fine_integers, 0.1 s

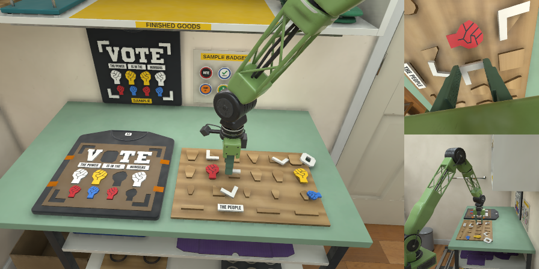R 746 -104 42, 0 0 -100, 50 -87 0, 43. Base. Camera 487 472 648, 42 -67 -61, -84 -54 2
74631,-10384,4220,30326,8159,-47,4329,0,0,0

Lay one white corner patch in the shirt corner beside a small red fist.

75969,-9104,4858,30326,8154,-41,4277,11,9,-3
